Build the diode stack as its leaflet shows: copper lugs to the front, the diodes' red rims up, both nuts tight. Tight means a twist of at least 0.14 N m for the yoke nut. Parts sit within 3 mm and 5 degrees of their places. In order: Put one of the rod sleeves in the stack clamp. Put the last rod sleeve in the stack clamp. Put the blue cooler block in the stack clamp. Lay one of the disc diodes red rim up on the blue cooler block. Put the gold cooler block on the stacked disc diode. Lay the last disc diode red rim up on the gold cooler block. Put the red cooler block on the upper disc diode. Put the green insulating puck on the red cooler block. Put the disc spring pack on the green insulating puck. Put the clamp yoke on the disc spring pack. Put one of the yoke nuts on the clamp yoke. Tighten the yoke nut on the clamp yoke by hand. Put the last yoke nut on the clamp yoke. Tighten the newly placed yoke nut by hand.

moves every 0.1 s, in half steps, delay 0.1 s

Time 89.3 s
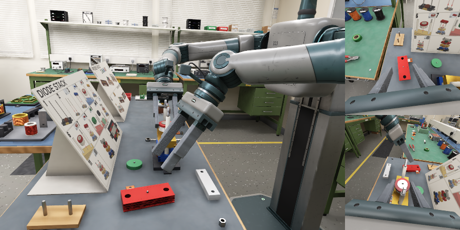C517 R497561420509560420401500489051e510507557 L495566369444581480466500594070e604497339

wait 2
R502500503
R502502503497500499500
R501506502
R501506502
R503508501
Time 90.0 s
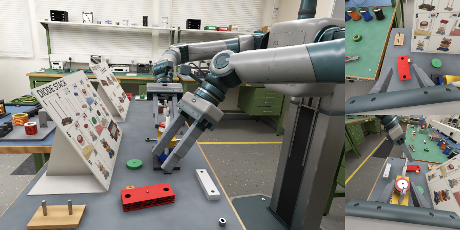C517 R497562420509559420401500489051e510509557 L495566369444581480466500594070e604497339

R504508502
R504508502
R502506503
R502504503
R502504503
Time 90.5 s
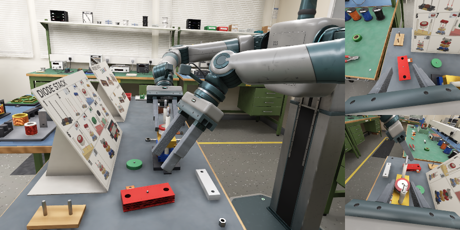C517 R497564420509559420401500489051e510510557 L495566369444581480466500594070e604497339

R502500503
R502498503
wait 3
R501498502500500500517
hold
hold
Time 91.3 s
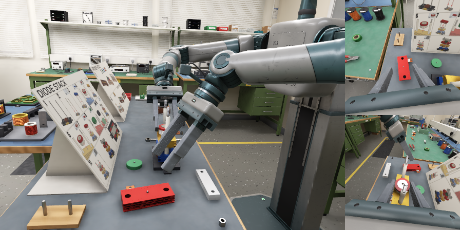C517 R497565420509559420401500489067e510510557 L495566369444581480466500594070e604497339

hold
R502494508 L504502502500500500510
R502488515 L507512503
R498476532 L508530505
R498462550 L505552504
